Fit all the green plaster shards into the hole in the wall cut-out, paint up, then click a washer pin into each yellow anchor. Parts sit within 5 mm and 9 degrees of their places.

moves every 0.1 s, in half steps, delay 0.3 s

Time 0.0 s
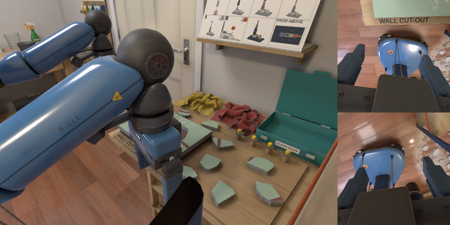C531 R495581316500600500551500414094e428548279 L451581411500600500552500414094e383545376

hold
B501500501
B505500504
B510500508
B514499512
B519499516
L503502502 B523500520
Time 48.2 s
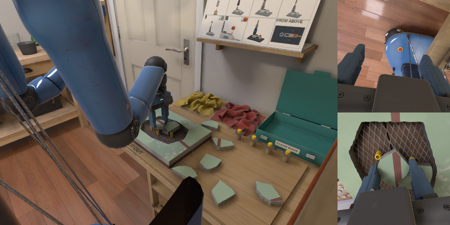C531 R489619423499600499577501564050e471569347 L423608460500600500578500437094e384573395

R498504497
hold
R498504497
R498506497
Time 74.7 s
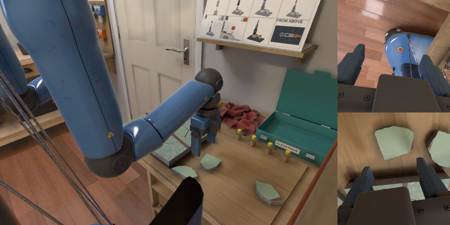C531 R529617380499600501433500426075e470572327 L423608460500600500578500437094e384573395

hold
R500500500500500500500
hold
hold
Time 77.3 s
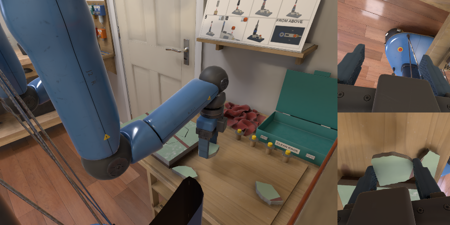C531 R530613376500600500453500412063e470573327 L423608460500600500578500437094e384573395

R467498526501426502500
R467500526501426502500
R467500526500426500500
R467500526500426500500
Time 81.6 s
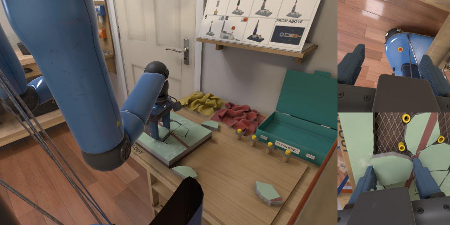C531 R492618407501600500556500583063e468572332 L423608460500600500578500437094e384573395

hold
R500504497
hold
R498504497
hold
R497506500
hold
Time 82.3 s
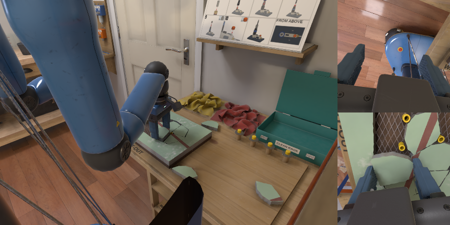C531 R492618407501600500556500583063e468572332 L423608460500600500578500437094e384573395

R498504501
hold
R500504503
R502504503
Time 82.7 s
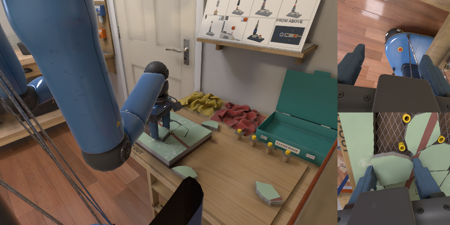C531 R492618407501600500556500583063e468572332 L423608460500600500578500437094e384573395

hold
R503504500
R506504501
R504504499
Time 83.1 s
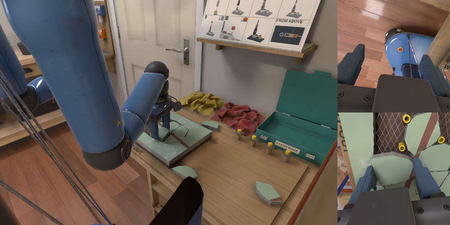C531 R492618408500600499556500583063e468572333 L423608460500600500578500437094e384573395

R503504498
hold
R499502498
hold
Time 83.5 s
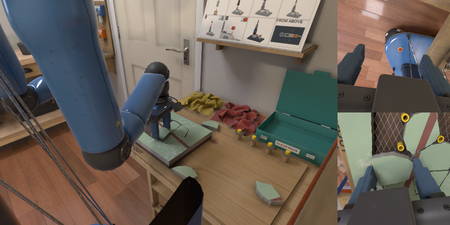C531 R492619408501600500556500583063e468572332 L423608460500600500578500437094e384573395

R500504500
hold
R500502500
R500502500
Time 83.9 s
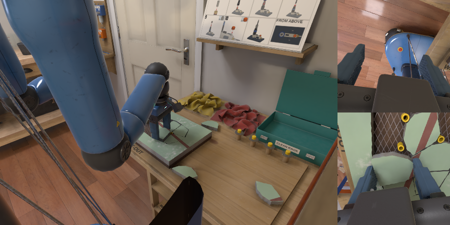C531 R492619408501600500556499583063e468572332 L423608460500600500578500437094e384573395

R500502500
R500504500
R500504500
R499504498
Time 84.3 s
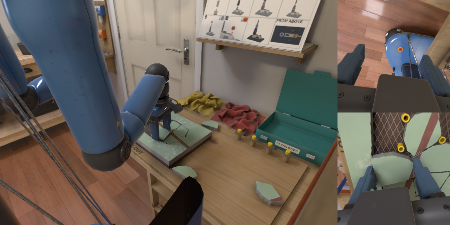C531 R492620408501600500556500583063e468572332 L423608460500600500578500437094e384573395

R499504498
R500506500
R500506500
R500508500
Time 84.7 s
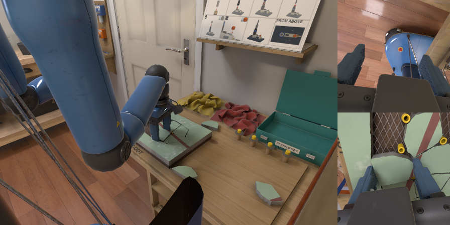C531 R492621408501600500556499583063e468572332 L423608460500600500578500437094e384573395

R499506498500498500500
hold
R499506498498500501500
R500504497
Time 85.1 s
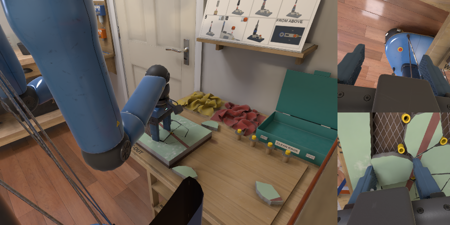C531 R492621408500600500556500583063e468572332 L423608460500600500578500437094e384573395

R499504498498500504500
R500500500500500500500
hold
hold
hold
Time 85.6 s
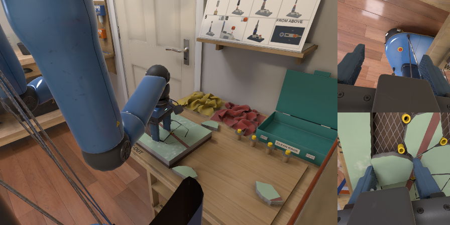C531 R492621408499600500555500583063e468572332 L423608460500600500578500437094e384573395

hold
R500500500500500500510
R500500500500500500507
hold
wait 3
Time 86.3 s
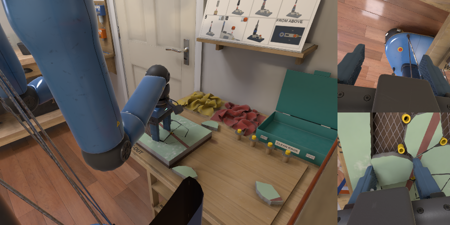C531 R492621408500600500555500583063e468572332 L423608460500600500578500437094e384573395

R500496500
R500488500
R504480492
R511478477500502500500
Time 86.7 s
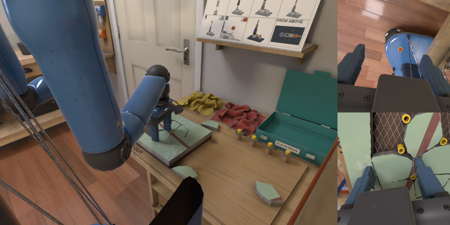C531 R492621408500600500555500583070e468572332 L423608460500600500578500437094e384573395

R520480456500504500489
R532490432500506500500
R539498415500506500482
R543500407500506500500
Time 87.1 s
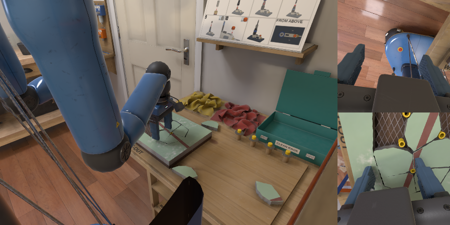C531 R493618405500600500556500583070e468572331 L423608460500600500578500437094e384573395

R545500405499508498500
R546500407499508498500
R542502415499506498500
R534508428499506498500
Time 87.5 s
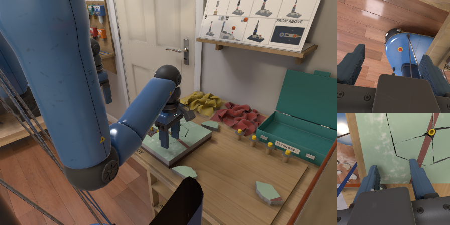C531 R502616388499600500559500580052e463573319 L423608460500600500578500437094e384573395

R525514450
R514518472
R506516488
hold
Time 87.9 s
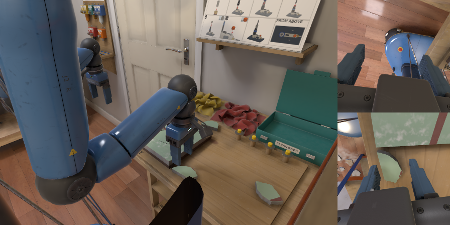C531 R510617369500600500564500577052e455572313 L423608460500600500578500437094e384573395

hold
hold
R502506499500502500500
R506514498500502500503
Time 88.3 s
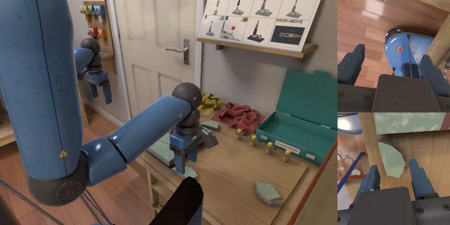C531 R512620365500600500564500577052e453571312 L423608460500600500578500437094e384573395

R506522498
R504526499
R502522499
R502514499500500500480
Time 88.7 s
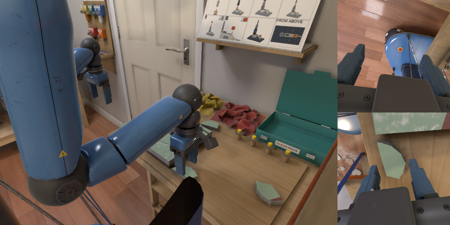C531 R513622365500600500565500576052e453571312 L423608460500600500578500437094e384573395

R500508500
R500502500
hold
hold
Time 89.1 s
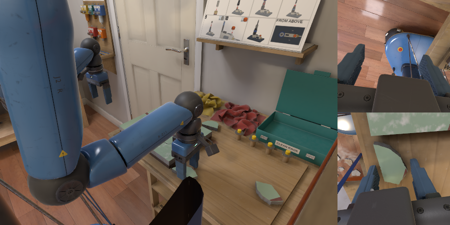C531 R513626365500600500565500576055e453571313 L423608460500600500578500437094e384573395

hold
R500496500
R500488500500500500490
R500474500
R498454501500502500500
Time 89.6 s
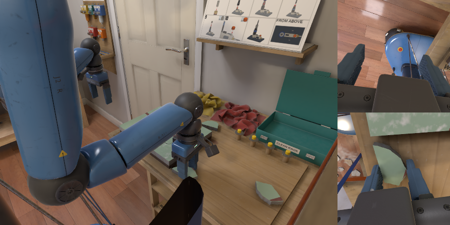C531 R513627365500600500565500576043e453571313 L423608460500600500578500437094e384573395

R498442504500506500500
R496450515500518500500
R493468528500532500500
R486484542500550503500
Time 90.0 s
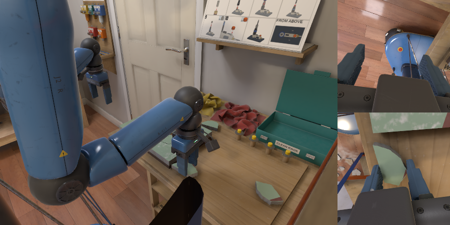C531 R513621365500600500565500576042e453571313 L423608460500600500578500437094e384573395

R483494555501566502500
R482500560500574500500
R480500561500578500500
R479498563501578502500
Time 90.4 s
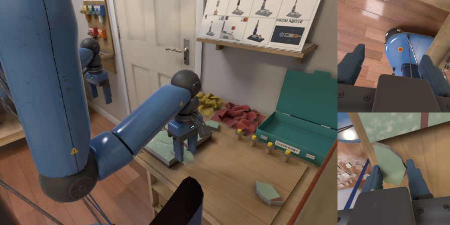C531 R512613371500600500582500557042e457572315 L423608460500600500578500437094e384573395

R480500564501578502500
R482500563500578500500
R480498561502580499500
R480498561503580500500
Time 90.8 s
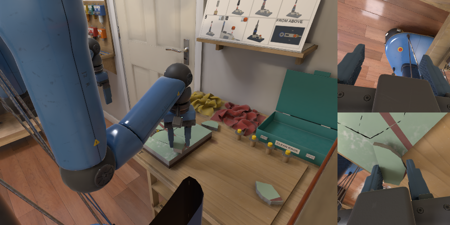C531 R507613385500600500600500503042e463573321 L423608460500600500578500437094e384573395

R480500561501578502500
R479498563500578500500
R480498564500578500500
R482498563501578502500
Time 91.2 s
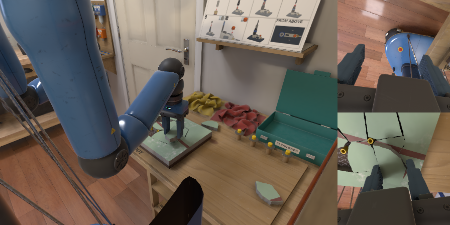C531 R503613399500600500584500445042e468572329 L423608460500600500578500437094e384573395

R480498561503578500500
R480500561502578499500
R480500561500578500500
R480498561500578500500
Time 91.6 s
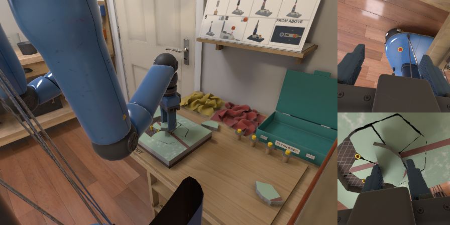C531 R498613413500600500538500407042e471571340 L423608460500600500578500437094e384573395

R482498560500574500500
R485504551502562499500
R487510537503548500500
R493514520503528500500
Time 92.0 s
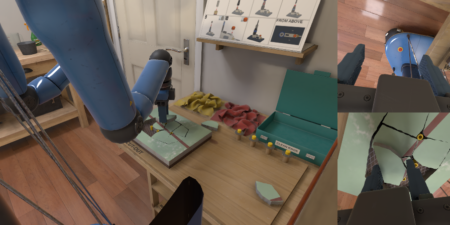C531 R494613427500600499479499402042e473568351 L423608460500600500578500437094e384573395

R498514507500512500500
R500508503
hold
hold
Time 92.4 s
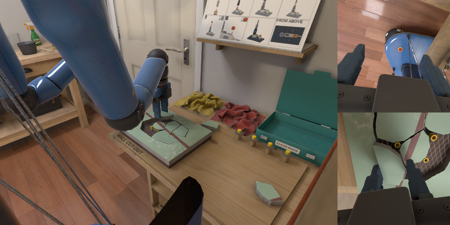C531 R491616435500600500445500416042e473566358 L423608460500600500578500437094e384573395

hold
R500502497
R500504497500498500500
R499506498
R500508500
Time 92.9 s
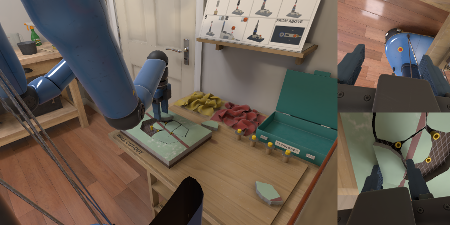C531 R491617436500600500444500417042e473565358 L423608460500600500578500437094e384573395

R500510500
R500510500
R500510500
R500508500
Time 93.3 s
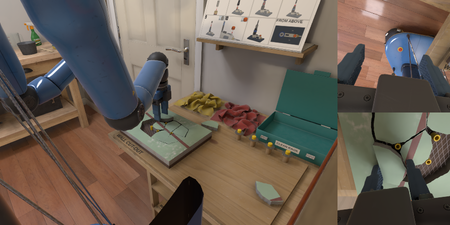C531 R491618435500600500444500417042e473565358 L423608460500600500578500437094e384573395

R500504500
hold
hold
R500500500500500500510
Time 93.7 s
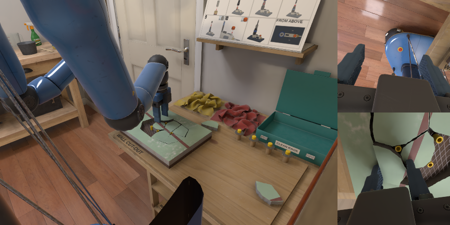C531 R491621435500600500444500417042e473566358 L423608460500600500578500437094e384573395

R500500500500500500507
hold
hold
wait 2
R500494500
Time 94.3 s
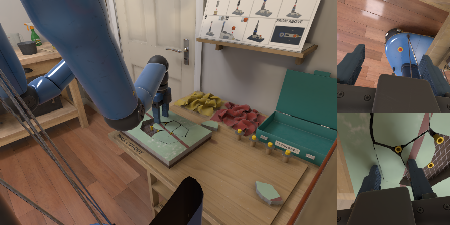C531 R491621436500600500444500417049e473565358 L423608460500600500578500437094e384573395

R500486497
R507480490500502500500
R521480475500506500500
R539486455500512500505
R555494433500516500500
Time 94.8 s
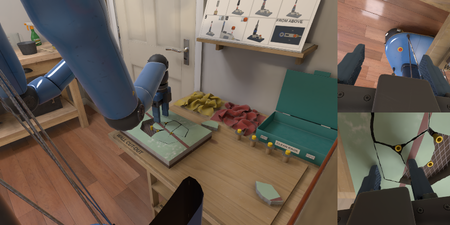C531 R491619435500600500444500417049e473566358 L423608460500600500578500437094e384573395

R569498418500520500508
R574500411500522500500
R576500410500524500500
R573500410499524498500
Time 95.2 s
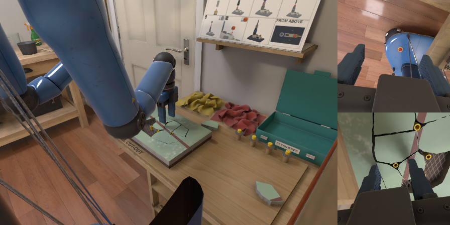C531 R500616426500600500438500422049e474568350 L423608460500600500578500437094e384573395

R573500410499522498500
R576500410499522498500
R576500410497524500500
R576500410497524500500
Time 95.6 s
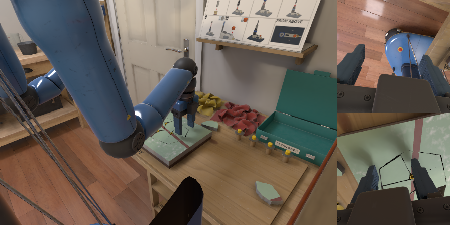C531 R516616406500600501425500434057e474571338 L423608460500600500578500437094e384573395

R578500411499522498500
R577500412499522498500
R576500410500524500500
R577500409500524500500
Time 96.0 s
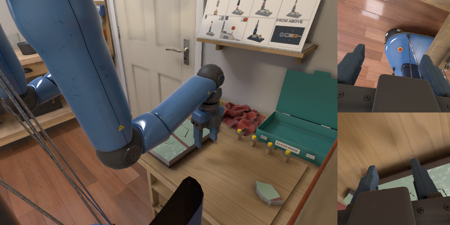C531 R533616386500600500414500449057e475572332 L423608460500600500578500437094e384573395

R578500411499522498500
R577500412499522498500
R568504420497520500500
R554510436497516500500
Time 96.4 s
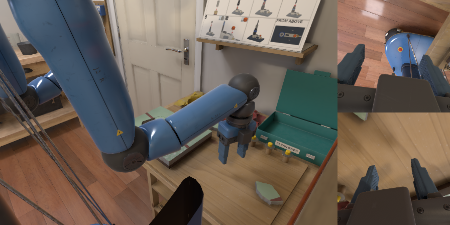C531 R549616365499600501406500465057e479571330 L423608460500600500578500437094e384573395

R537514458499512498500
R520516480
R507512492
hold
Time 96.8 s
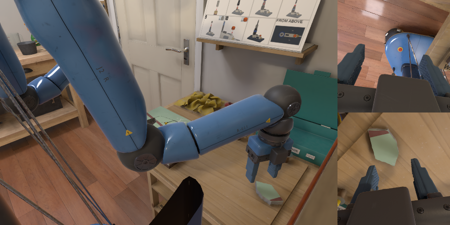C531 R564618348499600500402499479057e487570329 L423608460500600500578500437094e384573395

hold
hold
R500506500
R500514500
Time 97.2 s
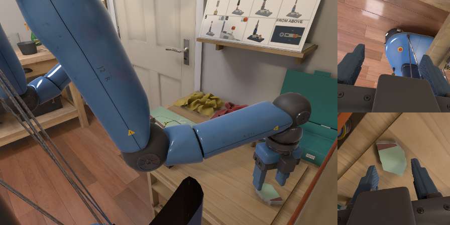C531 R567620345500600500402500482057e489569328 L423608460500600500578500437094e384573395

R500522500
R500526500
R499522498
R499514498500500500481
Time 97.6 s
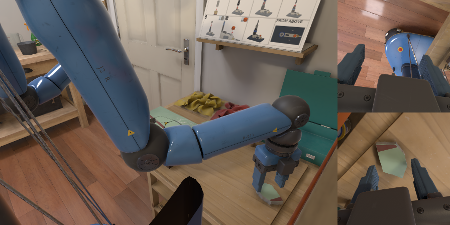C531 R567622345500600500402500482057e489569328 L423608460500600500578500437094e384573395

R500508500
hold
hold
hold
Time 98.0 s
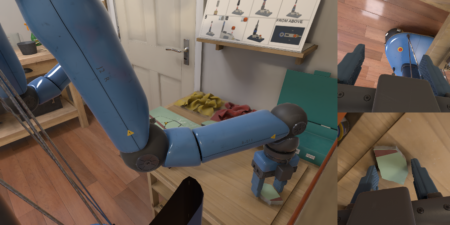C531 R566627345500600500402500482057e488570328 L423608460500600500578500437094e384573395

hold
R500496500500500500491
R499486498
R500474500
R498456501
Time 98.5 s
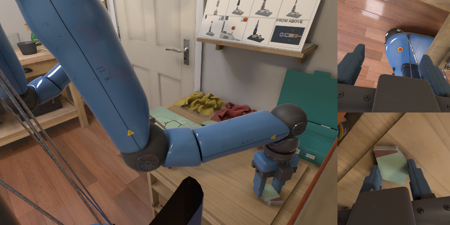C531 R567627345500600500402500482046e488569328 L423608460500600500578500437094e384573395

R495442504500498500500
R480450517500488500500
R462468535500476500500
R440484556500462500500
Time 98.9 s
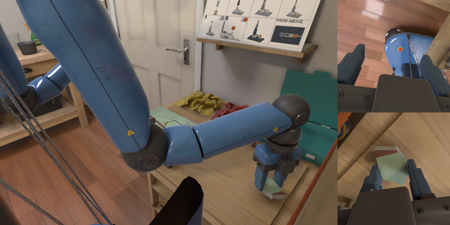C531 R566619345500600500402500481046e489569328 L423608460500600500578500437094e384573395

R423494574500454500500
R413498581500448500500
R411500582501446502500
R411500582501446502500
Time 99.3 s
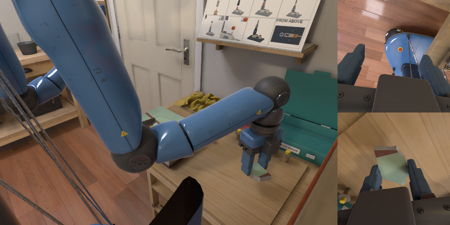C531 R556613355501600500408501460046e483571329 L423608460500600500578500437094e384573395

R411500582501444502500
R411500582501444502500
R411502585501446502500
R411500585501446502500
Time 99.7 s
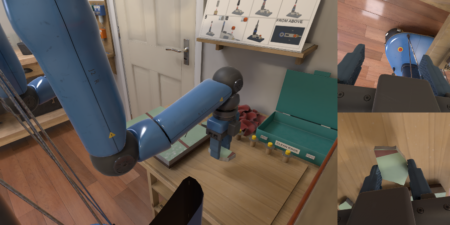C531 R536613373501600500432500426046e473572329 L423608460500600500578500437094e384573395

R412500584501446502500
R411500585501446502500
R411500585501446502500
R412500584500444500500
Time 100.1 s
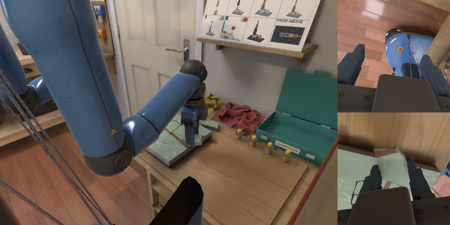C531 R517613392500600500469500405046e470572329 L423608460500600500578500437094e384573395

R414498585501444502500
R412498584501446502500
R416500581501450502500
R429506569501456502500
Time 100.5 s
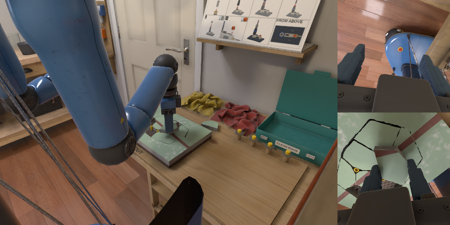C531 R497613410501600500511500401046e470572336 L423608460500600500578500437094e384573395

R446512552501466502500
R468514531500480500500
R488514514
R498508504501498502500
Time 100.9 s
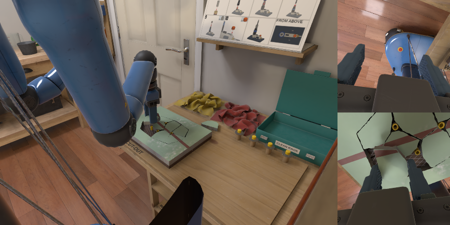C531 R480614426500600500546500411046e469569347 L423608460500600500578500437094e384573395

R500502500
hold
hold
hold
